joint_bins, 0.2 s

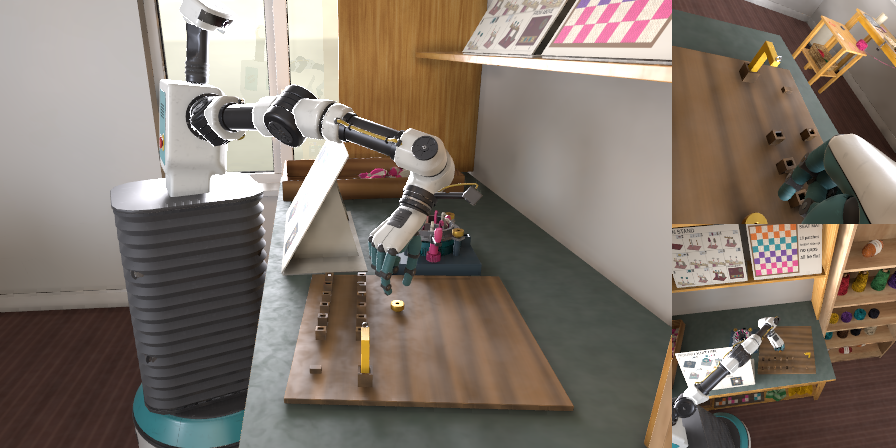R joints -42 108 32 -74 89 -69, 238 -771 66, -1 0 -100, -96 -30 0, 21, tips 15 22 124, 15 72 125, 6 44 74, -10 40 66, -22 39 60. Torso joints 237. Base. Camera -189 -1459 477, 38 86 -34, 91 -41 -2

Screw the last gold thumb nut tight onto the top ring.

118 128 127 136 123 129 56 128 128 128 128 128 128 128 128 128 128 128 128 128 128 128 128 128 128 128
